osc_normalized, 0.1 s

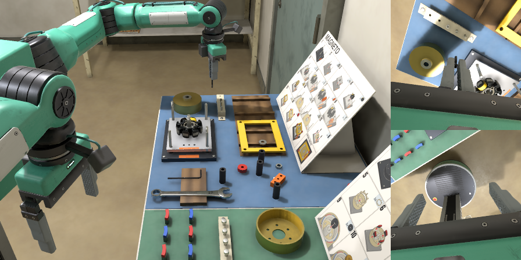R 403 -130 284, 0 0 -100, 0 -100 0, 110. L 401 668 140, 0 2 -100, 60 -80 -1, 7. Base. Camera 730 -471 731, -27 78 -57, 95 31 -2

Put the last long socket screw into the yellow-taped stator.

[0.000, 0.000, 0.000, 0.000, 0.000, 0.000, -1.00, -0.008, -0.183, -0.004, -0.002, 0.000, 0.151, 1.00, 0.000, 0.000, 0.000]
